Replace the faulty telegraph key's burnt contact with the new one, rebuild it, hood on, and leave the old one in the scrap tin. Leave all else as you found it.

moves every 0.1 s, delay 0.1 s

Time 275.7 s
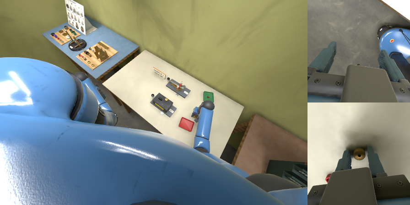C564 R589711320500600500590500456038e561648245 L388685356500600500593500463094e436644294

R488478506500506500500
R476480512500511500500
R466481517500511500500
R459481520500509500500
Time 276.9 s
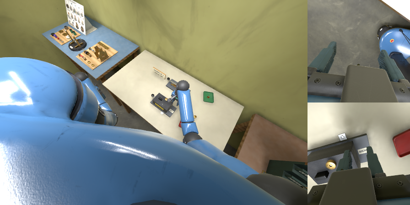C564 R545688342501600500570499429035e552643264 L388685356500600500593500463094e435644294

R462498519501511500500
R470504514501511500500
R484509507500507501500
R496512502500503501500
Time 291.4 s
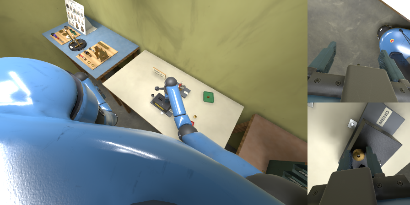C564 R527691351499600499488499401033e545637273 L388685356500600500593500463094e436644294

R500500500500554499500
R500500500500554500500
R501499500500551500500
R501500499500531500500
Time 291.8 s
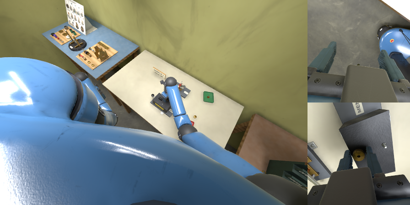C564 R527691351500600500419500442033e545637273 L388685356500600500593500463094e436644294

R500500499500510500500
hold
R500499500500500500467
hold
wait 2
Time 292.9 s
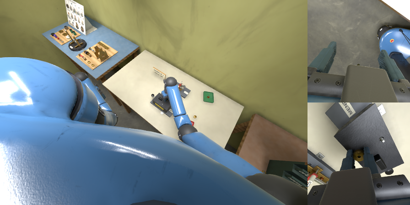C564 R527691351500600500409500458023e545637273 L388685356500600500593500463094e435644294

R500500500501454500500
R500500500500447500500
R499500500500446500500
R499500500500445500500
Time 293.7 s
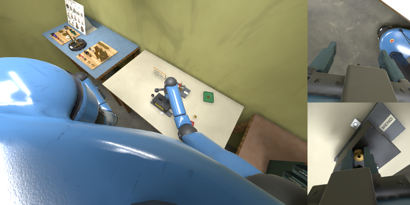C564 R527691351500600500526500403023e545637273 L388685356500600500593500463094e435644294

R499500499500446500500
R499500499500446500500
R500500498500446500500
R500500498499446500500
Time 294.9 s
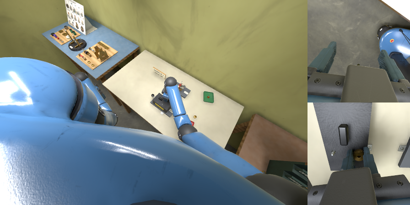C564 R527691351500600500537500593023e545637273 L388685356500600500593500463094e436644294

R500499499500446500500
R500499499500446500500
R500499499500446500500
R500499499500445500500
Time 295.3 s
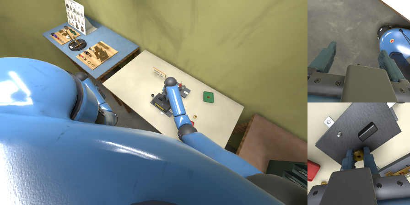C564 R527691351500600500456500590023e545637273 L388685356500600500593500463094e436644294

R500499499500445500500
R500499499500446500500
R500499499500450500511
R500499499500469500500
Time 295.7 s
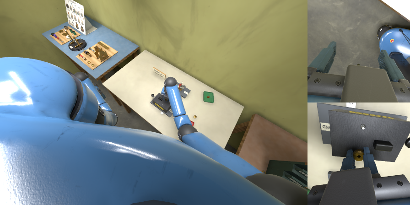C564 R527691351500600500404500527023e545637273 L388685356500600500593500463094e435644294

hold
hold
R500499500500500500500
R500500500
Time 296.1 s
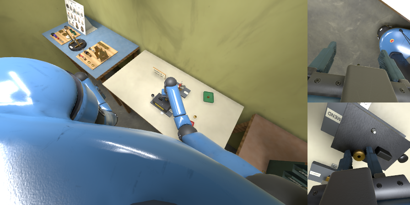C564 R527691351500600500400500500034e545638273 L388685356500600500593500463094e436644294

hold
hold
hold
R500499500500523500500
R500499500500546500500
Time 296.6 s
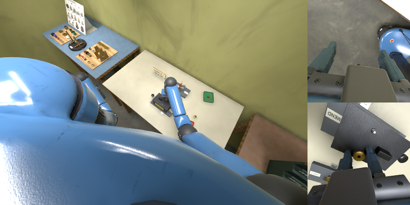C564 R527691351500600500400500505034e545638273 L388685356500600500593500463094e436644294

R500500500500554500500
R500500500500554500500
R500500500500554500500
R500500500500554500500
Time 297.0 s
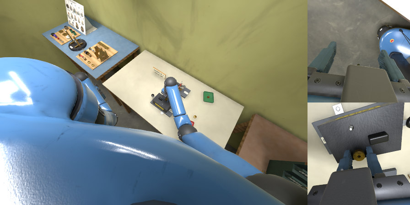C564 R527691351500600500435500576034e545637273 L388685356500600500593500463094e436644294

R500499499500554500500
R500499499500554500500
R500500500500554500500
R500500500500554500500
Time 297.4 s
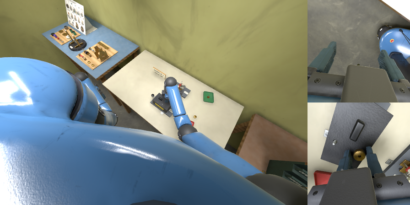C564 R527691351500600500513500599034e545637273 L388685356500600500593500463094e436644294

R500500500500554500500
R500500500500554500500
R500499500500554500500
R501499500500554500500
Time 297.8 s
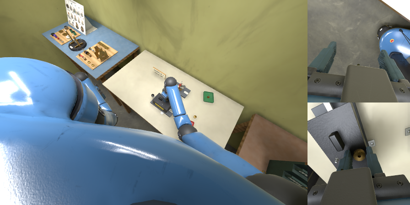C564 R527691351500600500582500557034e545637273 L388685356500600500593500463094e436644294

R501500500500555500500
R500500499500555500500
R500500499500554500500
R500500500500554500500
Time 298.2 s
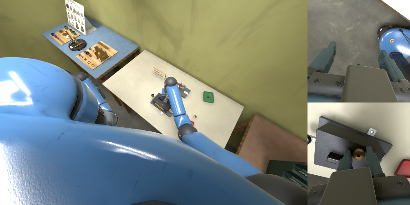C564 R527691351500600500597500476034e545637273 L388685356500600500593500463094e436644294

R500500500500554500500
R500499500500554500500
R500499500500554500500
R500500500500554500500
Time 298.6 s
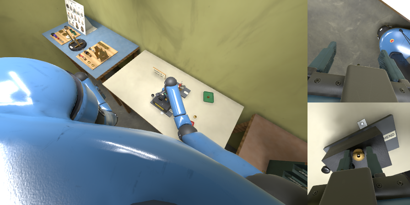C564 R527691351500600500548500412034e545637273 L388685356500600500593500463094e436644294

R500500500500554500500
R500500500500554500500
R500499500500554500500
R500499499500554500500
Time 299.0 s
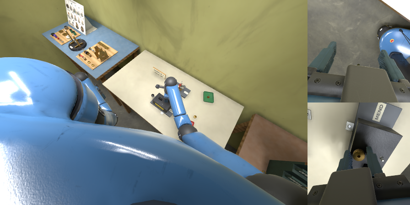C564 R527691351500600500467499405034e545637274 L388685356500600500593500463094e436644294

R500500499500554500500
R500500500500550499500
R500500500500531499500
R500500500500511500500
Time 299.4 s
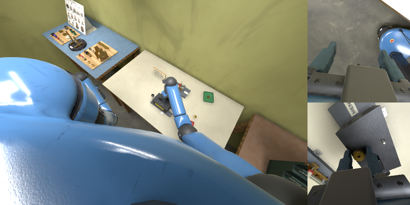C564 R527691351500600500411500454034e545637273 L388685356500600500593500463094e436644294

hold
R500499500500500500467
hold
hold
hold
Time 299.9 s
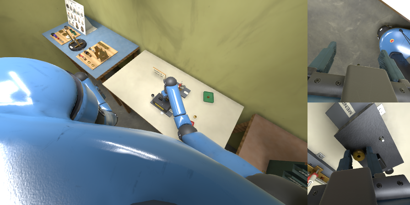C564 R527691351500600500409500458034e545637274 L388685356500600500593500463094e436644294

hold
hold
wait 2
R500500500500476500500
R500500500500453500500
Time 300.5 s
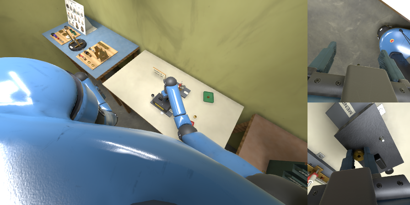C564 R527691351500600500409500458024e545637274 L388685356500600500593500463094e435644294

R500500500500447500500
R500500499500446501500
R500500499500446501500
R500500499500446500500
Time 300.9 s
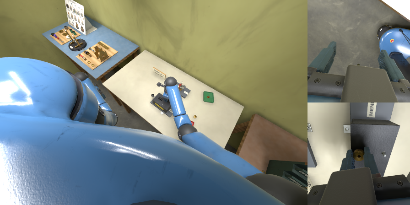C564 R527691351500600500464500407024e545637273 L388685356500600500593500463094e435644294

R500500499500446500500
R500500499500446500500
R500500499500446500500
R500500499500445500500
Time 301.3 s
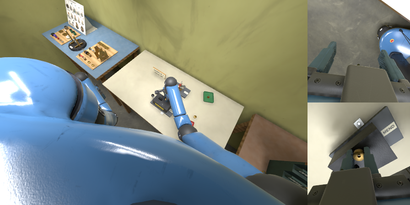C564 R527691351500600500545500411024e545637273 L388685356500600500593500463094e436644294

R500500499500445500500
R500500499500446500500
R500500499500446500500
R500500499500446500500
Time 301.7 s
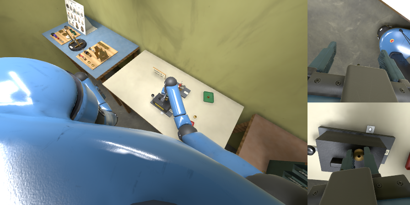C564 R527691351500600500596500474024e545637273 L388685356500600500593500463094e436644294

R500500499500446500500
R500500499500446500500
R500500499500446500500
R500500499500446500500
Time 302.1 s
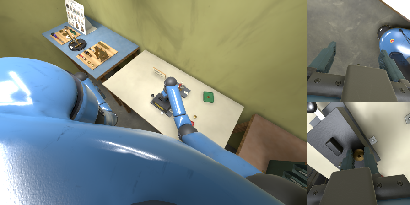C564 R527691351500600500584500554024e545637273 L388685356500600500593500463094e436644294

R500500499499446500500
R500500499499446500500
R501500499500445500500
R501500499500445500500
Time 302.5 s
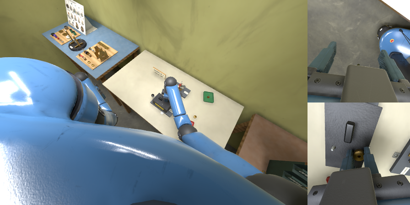C564 R527691351500600500517500599024e545637273 L388685356500600500593500463094e436644294

R501500499500446500500
R500500499500446500500
R500500499500446500500
R500500499500446500500
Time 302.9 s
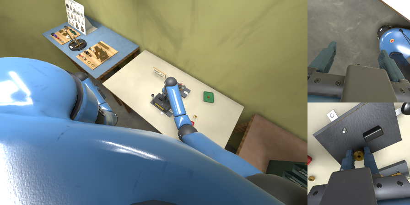C564 R527690351500600500438500578024e545637273 L388685356500600500593500463094e436644294

R500499500500446500500
R500499500500450500510
R500500500500469500509
R500500500500489500500
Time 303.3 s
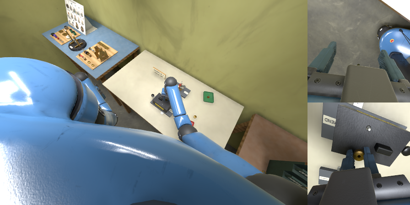C564 R527690351500600500400500509024e545637273 L388685356500600500593500463094e436644294

hold
R500499500
hold
hold
hold
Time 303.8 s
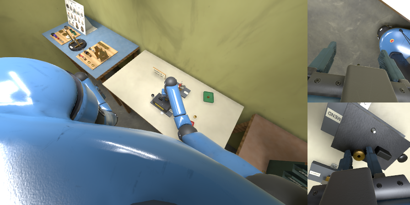C564 R527690351500600500400500500033e545637273 L388685356500600500593500463094e436644294

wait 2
R500500500500523500500
R500500500500547500500
R500500500500554500500
R500499500500554500500
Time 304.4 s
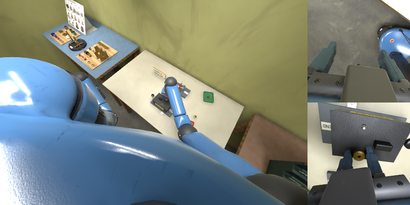C564 R527690351500600500410500544033e545637273 L388685356500600500593500463094e436644294

R500499499500554500500
R500500499500554500500
R500500500500554500500
R500500500500554500500
